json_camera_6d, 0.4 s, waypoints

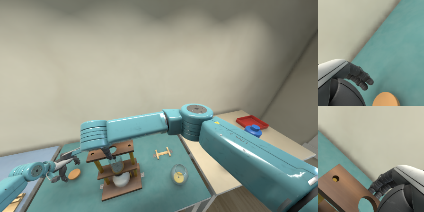R -207 189 459, 0 84 54, -28 -52 81, 53, tips 15 12 124, 21 80 126, 4 80 125. L -494 368 603, 0 85 53, 0 53 -85, 77, tips 15 -1 124, 22 -93 126, 4 -93 125. Base. Camera 686, 0 -85 -53
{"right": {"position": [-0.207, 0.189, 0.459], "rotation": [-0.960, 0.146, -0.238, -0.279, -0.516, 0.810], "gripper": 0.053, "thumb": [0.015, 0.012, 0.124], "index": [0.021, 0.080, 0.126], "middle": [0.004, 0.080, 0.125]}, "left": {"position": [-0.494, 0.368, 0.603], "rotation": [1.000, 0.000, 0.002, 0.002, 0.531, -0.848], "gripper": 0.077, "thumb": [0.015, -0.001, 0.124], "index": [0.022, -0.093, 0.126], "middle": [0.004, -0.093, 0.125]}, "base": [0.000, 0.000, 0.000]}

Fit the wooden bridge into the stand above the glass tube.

{"right": {"position": [-0.207, 0.197, 0.464], "rotation": [-0.960, 0.146, -0.238, -0.280, -0.516, 0.810], "gripper": 0.038, "thumb": [0.016, 0.032, 0.121], "index": [0.020, 0.069, 0.123], "middle": [0.004, 0.072, 0.123]}, "left": {"position": [-0.494, 0.367, 0.603], "rotation": [1.000, 0.000, 0.002, 0.002, 0.531, -0.847], "gripper": 0.077, "thumb": [0.015, -0.001, 0.124], "index": [0.022, -0.092, 0.125], "middle": [0.004, -0.092, 0.125]}, "base": [0.000, 0.000, 0.000]}
